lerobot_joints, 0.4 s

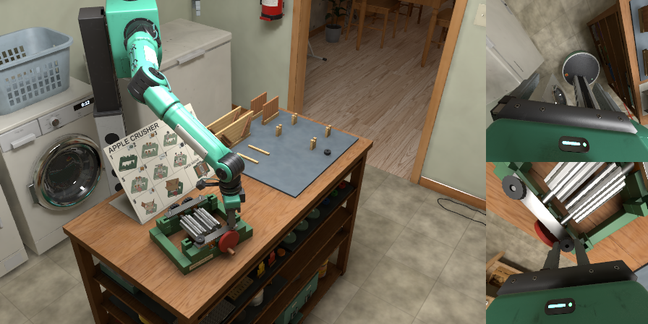R joints 38 94 -78 54 -61 61 135, 278 -907 112, 0 0 -100, 5 100 0, 29. L joints 108 68 -77 137 -63 105 -107, 352 279 429, -1 0 -100, 0 -100 0, 110. Torso joints 791. Base. Camera 69 -2018 1138, 18 80 -58, 98 -22 0
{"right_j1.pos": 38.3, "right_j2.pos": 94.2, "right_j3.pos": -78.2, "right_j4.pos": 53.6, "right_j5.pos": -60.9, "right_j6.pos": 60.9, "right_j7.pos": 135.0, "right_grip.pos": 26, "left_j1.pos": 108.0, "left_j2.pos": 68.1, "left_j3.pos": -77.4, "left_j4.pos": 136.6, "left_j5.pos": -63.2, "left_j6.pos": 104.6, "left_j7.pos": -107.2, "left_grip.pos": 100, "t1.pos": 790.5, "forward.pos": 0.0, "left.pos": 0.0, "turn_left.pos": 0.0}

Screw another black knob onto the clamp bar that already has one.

{"right_j1.pos": 36.9, "right_j2.pos": 93.9, "right_j3.pos": -77.0, "right_j4.pos": 53.1, "right_j5.pos": -60.2, "right_j6.pos": 61.3, "right_j7.pos": 158.1, "right_grip.pos": 38, "left_j1.pos": 108.0, "left_j2.pos": 68.2, "left_j3.pos": -77.3, "left_j4.pos": 136.6, "left_j5.pos": -63.1, "left_j6.pos": 104.7, "left_j7.pos": -107.3, "left_grip.pos": 100, "t1.pos": 790.4, "forward.pos": 0.1, "left.pos": -0.1, "turn_left.pos": 0.0}
